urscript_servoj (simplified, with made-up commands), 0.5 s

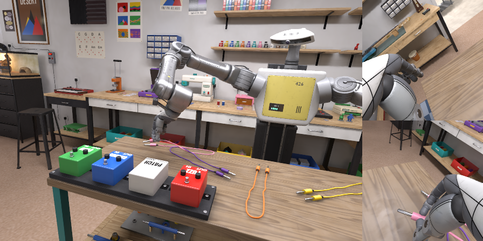R joints 97 78 -116 86 -92 91 -9, 552 -539 70, 25 -19 -95, -79 -61 -8, 0, tips 18 39 123, 19 61 124, 7 48 68, -11 47 60. L joints 45 76 -8 127 76 -99 51, 559 377 287, 0 0 -100, -100 0 0, 104, tips 9 10 133, 25 -112 135, 6 -113 135, -11 -113 131. Torso joints 664. Base. Camera 1285 -189 382, -92 -30 -26, -32 95 5
right: servoj([1.6865, 1.3618, -2.0182, 1.4985, -1.6084, 1.5951, -0.1568])
right: rq_move(255)
right: set_thumb([0.018, 0.039, 0.123])
right: set_index([0.019, 0.061, 0.124])
right: set_middle([0.007, 0.048, 0.068])
right: set_ring([-0.011, 0.047, 0.060])
left: servoj([0.7851, 1.3350, -0.1417, 2.2249, 1.3187, -1.7300, 0.8828])
left: rq_move(0)
left: set_thumb([0.009, 0.010, 0.133])
left: set_index([0.025, -0.112, 0.135])
left: set_middle([0.006, -0.113, 0.135])
left: set_ring([-0.011, -0.113, 0.131])
set_torso([0.664])
set_base([0.000, 0.000, 0.0000])

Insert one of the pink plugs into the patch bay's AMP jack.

right: servoj([1.7106, 1.4359, -1.9641, 1.6842, -1.7902, 1.3138, -0.5605])
right: set_thumb([0.024, 0.071, 0.105])
right: set_index([0.026, 0.033, 0.104])
right: set_middle([0.007, 0.049, 0.068])
right: set_ring([-0.011, 0.046, 0.061])
left: servoj([0.7868, 1.3350, -0.1419, 2.2238, 1.3191, -1.7305, 0.8824])
set_base([0.000, 0.000, -0.0001])
